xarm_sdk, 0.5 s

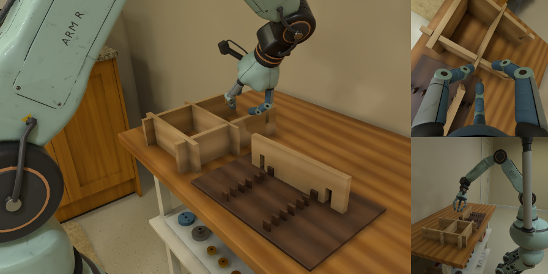R 402 319 991, -20 55 -81, 95 32 -1, 42, tips 0 -19 147, 29 17 147, -29 17 147. Base. Camera 116 -414 1315, 23 86 -46, 95 -29 -7
arm.set_servo_cartesian([401.7, 319.0, 991.4, -179.2, -35.5, 108.3])
arm.set_gripper_position(251)
arm.move_thumb(0.0, -19.3, 146.7)
arm.move_index(29.5, 16.9, 146.9)
arm.move_middle(-29.0, 17.0, 146.8)
base.move(0.0, 0.0, 0.0)

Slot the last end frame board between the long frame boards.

arm.set_servo_cartesian([437.9, 203.8, 989.8, -179.6, -34.9, 109.0])
arm.move_thumb(0.0, -19.1, 146.7)
arm.move_index(29.4, 16.8, 146.9)
arm.move_middle(-29.0, 16.9, 146.8)
base.move(0.0, -0.1, 0.0)
